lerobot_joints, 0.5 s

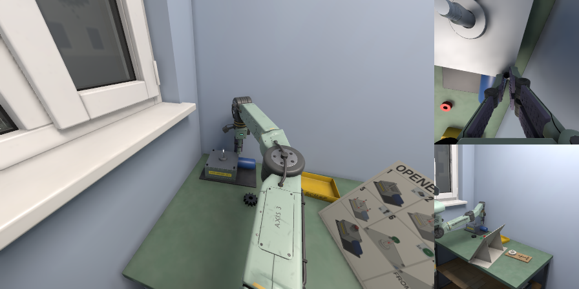R joints 12 103 -90 44 -82 97 -77, 909 118 104, 6 0 -100, 95 32 6, 8. Torso joints 602. Base. Camera 242 27 535, 82 26 -51, 30 -95 0
{"j1.pos": 12.3, "j2.pos": 103.5, "j3.pos": -90.3, "j4.pos": 43.6, "j5.pos": -82.3, "j6.pos": 96.7, "j7.pos": -76.9, "grip.pos": 7, "t1.pos": 601.9, "forward.pos": 0.0, "left.pos": 0.0, "turn_left.pos": 0.0}

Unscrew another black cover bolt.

{"j1.pos": 10.8, "j2.pos": 102.9, "j3.pos": -89.2, "j4.pos": 41.3, "j5.pos": -83.9, "j6.pos": 97.0, "j7.pos": -142.8, "grip.pos": 6, "t1.pos": 601.9, "forward.pos": 0.0, "left.pos": 0.0, "turn_left.pos": 0.0}
